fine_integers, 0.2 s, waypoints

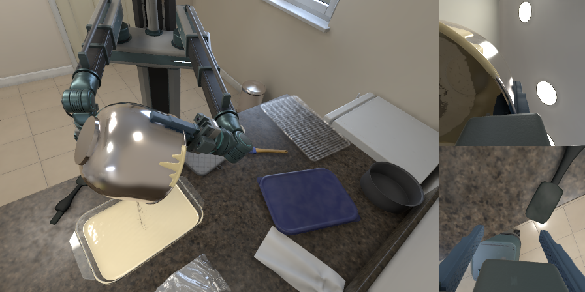R 688 -108 88, 0 0 -100, 0 -100 0, 80. L 892 125 459, 22 -80 56, -15 54 83, 3. Camera 1225 186 767, -65 14 -74, 7 99 13
68756,-10832,8827,31407,-1,-39,8000,89200,12549,45850,9731,1319,2512,294

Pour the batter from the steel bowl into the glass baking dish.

68766,-10904,8943,31407,-5,-18,8000,89133,12569,46318,9559,1257,2546,33
